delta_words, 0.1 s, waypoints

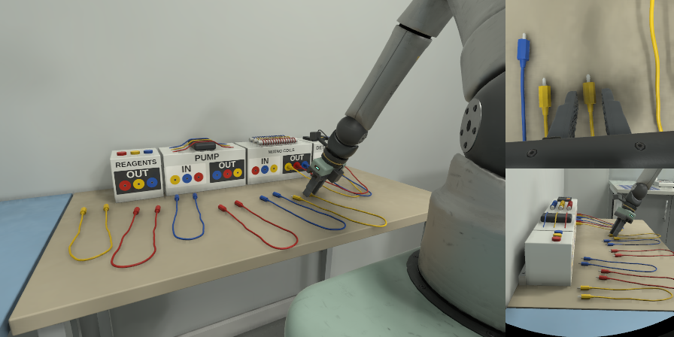R 178 272 774, -34 87 37, 73 0 68, 26. Camera 1072, 0 25 97, 100 -1 0

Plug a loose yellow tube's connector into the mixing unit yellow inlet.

R left 1 down 2 away 2 tipaway 0
